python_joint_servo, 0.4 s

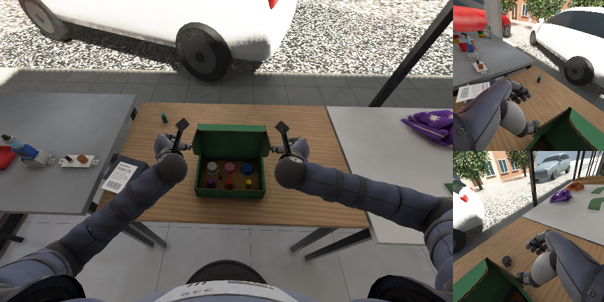R joints 39 43 -72 123 -5 -98 151, 518 -186 188, 65 27 -71, 38 -93 0, 53, tips 16 13 124, 21 80 125, 4 81 125, -12 81 122, -27 83 109. L joints 17 27 -44 120 -20 -90 124, 531 155 187, 63 -31 -71, -44 -90 0, 53, tips 16 -13 124, 21 -81 125, 4 -81 125, -12 -82 121, -28 -83 110. Torso joints 805. Base. Head 0 54. Camera 123 0 706, 58 0 -81, 0 -100 0
right.servo_j([0.680, 0.754, -1.250, 2.149, -0.095, -1.704, 2.630])
right.gripper.move(0.053)
right.move_thumb(0.016, 0.013, 0.124)
right.move_index(0.021, 0.080, 0.125)
right.move_middle(0.004, 0.081, 0.125)
right.move_ring(-0.012, 0.081, 0.122)
right.move_little(-0.027, 0.083, 0.109)
left.servo_j([0.295, 0.468, -0.766, 2.099, -0.341, -1.573, 2.159])
left.gripper.move(0.053)
left.move_thumb(0.016, -0.013, 0.124)
left.move_index(0.021, -0.081, 0.125)
left.move_middle(0.004, -0.081, 0.125)
left.move_ring(-0.012, -0.082, 0.121)
left.move_little(-0.028, -0.083, 0.110)
torso.move(0.805)
base.move(0.000, 0.000, 0.000)
head.move(0.001, 0.950)

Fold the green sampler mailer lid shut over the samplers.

right.servo_j([0.684, 0.772, -1.252, 2.152, -0.089, -1.655, 2.611])
right.gripper.move(0.054)
right.move_thumb(0.014, 0.012, 0.124)
right.move_index(0.021, 0.081, 0.125)
left.servo_j([0.298, 0.486, -0.761, 2.104, -0.303, -1.543, 2.135])
left.gripper.move(0.054)
left.move_thumb(0.016, -0.012, 0.125)
left.move_middle(0.004, -0.080, 0.125)
left.move_ring(-0.013, -0.081, 0.121)
head.move(0.000, 0.948)
